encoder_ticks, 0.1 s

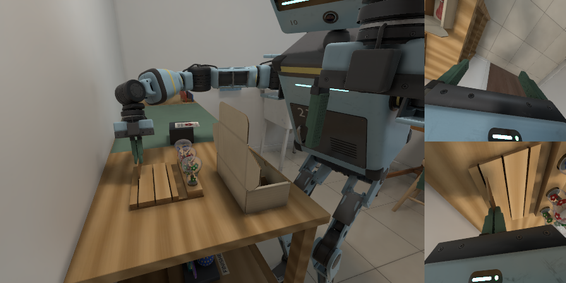R joints 120 31 -94 53 109 -74 -52, 687 -241 79, 10 34 -94, -95 32 2, 2. L joints 127 43 -69 88 -85 116 -133, 540 278 268, 0 0 -100, 0 100 0, 110. Torso joints 367. Base. Camera 809 366 375, -51 -77 -38, -84 55 0
3408,2403,973,2654,3293,1211,1453,2,3495,2538,1258,3049,1080,3363,534,110,367,0,0,2048

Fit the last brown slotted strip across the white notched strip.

3459,2452,954,2742,3301,1156,1581,4,3496,2538,1258,3049,1080,3363,534,110,367,0,0,2048
